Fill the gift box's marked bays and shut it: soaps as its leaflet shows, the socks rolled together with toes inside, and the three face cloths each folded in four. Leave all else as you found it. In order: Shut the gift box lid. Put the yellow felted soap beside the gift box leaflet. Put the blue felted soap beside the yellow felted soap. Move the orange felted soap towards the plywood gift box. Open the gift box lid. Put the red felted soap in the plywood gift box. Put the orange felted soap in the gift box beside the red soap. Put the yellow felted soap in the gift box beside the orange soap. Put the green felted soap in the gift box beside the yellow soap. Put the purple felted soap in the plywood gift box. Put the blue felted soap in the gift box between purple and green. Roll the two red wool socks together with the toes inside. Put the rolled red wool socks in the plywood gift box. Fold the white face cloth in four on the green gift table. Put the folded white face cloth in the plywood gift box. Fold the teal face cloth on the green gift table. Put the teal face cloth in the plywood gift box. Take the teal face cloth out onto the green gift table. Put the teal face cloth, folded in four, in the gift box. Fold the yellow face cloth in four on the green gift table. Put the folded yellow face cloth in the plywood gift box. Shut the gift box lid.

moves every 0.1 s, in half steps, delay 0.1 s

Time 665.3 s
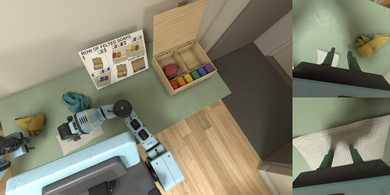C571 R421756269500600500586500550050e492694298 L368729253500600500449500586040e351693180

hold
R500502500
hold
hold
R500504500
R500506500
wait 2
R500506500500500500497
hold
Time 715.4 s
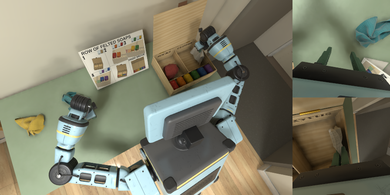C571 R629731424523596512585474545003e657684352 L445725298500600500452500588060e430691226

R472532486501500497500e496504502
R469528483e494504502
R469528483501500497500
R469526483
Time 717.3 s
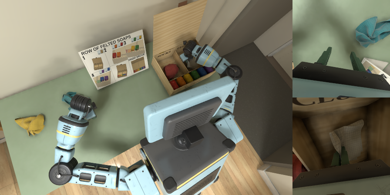C571 R609751414526596514585471545003e652690355 L445725298500600500452500588060e430691226

R486502493495500509500
R483502490493500509500
R483500490494500511500
R483496490493500514500
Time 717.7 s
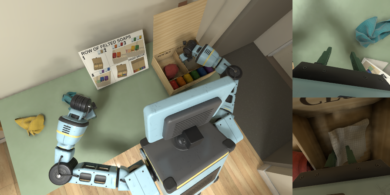C571 R606751412520597511586477546028e652691355 L445725298500600500452500588060e430691226

R491490493494500511500
R497484499e500486500
R500482500499500503500e500486500
R500482500499500503500
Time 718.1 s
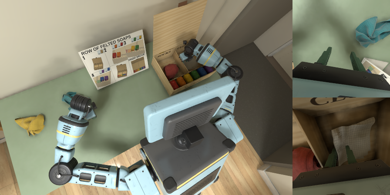C571 R604750411513599507587485546028e653690354 L445725298500600500452500588060e430691226

R500482500
R501482502499500503500
R500486500
R500492500
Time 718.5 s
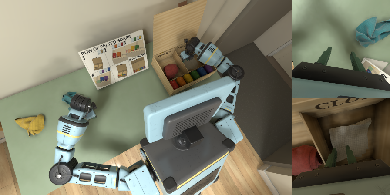C571 R604745411511599506588487547028e653689354 L445725298500600500452500588060e430691226

R500496500
hold
hold
hold
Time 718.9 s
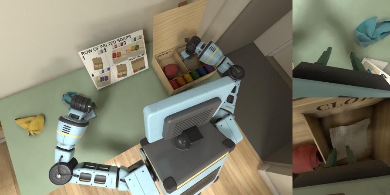C571 R604744411511599506588488547028e654688354 L445725298500600500452500588060e430691226

R501488502498500501512 L494500502501492497496
R501472502 L489500505504482494500
R501458502 L485500506507476491500
R500452500499500503500 L482500508509472490500
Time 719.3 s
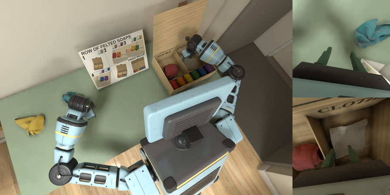C571 R604741411510599505588488547040e653687354 L444725299502600501446500584060e430692225

R500450500 L480502509509468490500
R503450501498500501500 L480502509506468489500
R500450500499500503500 L480502509506470489496
R497450499498500505500e498478496 L480502510509468490500
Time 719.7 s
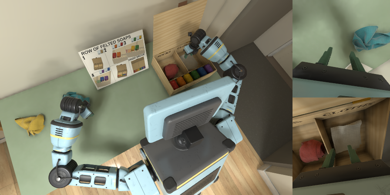C571 R604729411509600505588490547040e653684354 L439726301510599509426502567052e429693223

R493454488498494505500e502476495 L480502510509468490496
R486460478500490506500 L480502510509470490500
R482468468501490508500 L480504510509470490496
R480474463499490507500 L480504510508468488500
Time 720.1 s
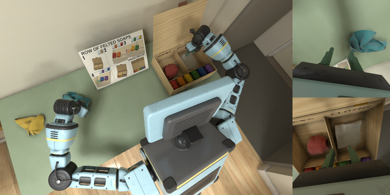C571 R602719408504600505586495551040e654680353 L435726303515597518412504548044e429694220

R478478457499490507500 L480502510506468489496
R476482458500492506500 L481504512506470489500
R478484457498492505500 L481504512505470487496
R477484455498492505500 L481504512505472485500
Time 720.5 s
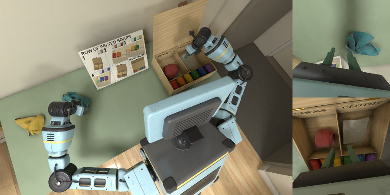C571 R597714398498600505582499557040e657679351 L431727306518595526404511526036e429695218

R475486456500492506500 L483506511500474480496
R475488456500492506500 L484508509497476477500
R475492456500490506500 L485510511497476477496
R475494456501490508500 L486512513497476477500
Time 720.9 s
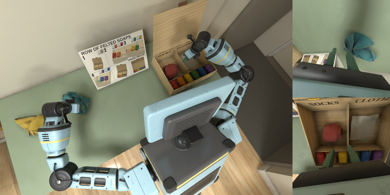C571 R592712390494600505579501562040e659679350 L427728308526592530403524508032e429697219

R474492454501490508500e508494494 L486514513496476476500e501504513
R472494455503488507500e507492495 L485514511496476476500e500502511
R473494457503488507500 L483516511497476477500
R473494457502490506500 L484518513497476477500
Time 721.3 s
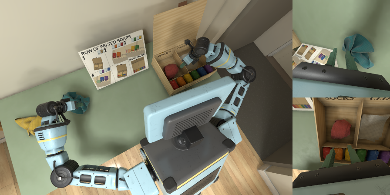C571 R585710379488599507572504569040e661678349 L424731311537587533411544487028e429698221

R473494457502490506500 L486520513496476476500
R473496457503488507500 L486520513496476476500
R472496455503488507500 L484522513497478477500
R472498455502490506500 L485522515497478477500
